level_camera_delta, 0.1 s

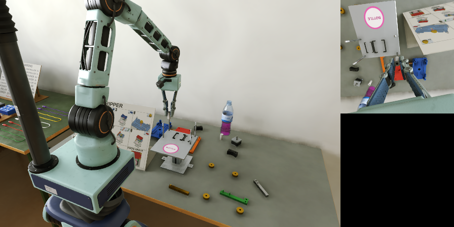R -3 498 976, 0 100 0, -97 0 25, 15. Base. Camera 743, 0 46 89, 100 0 0

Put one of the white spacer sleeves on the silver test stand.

R500524500500500500492 B500500500
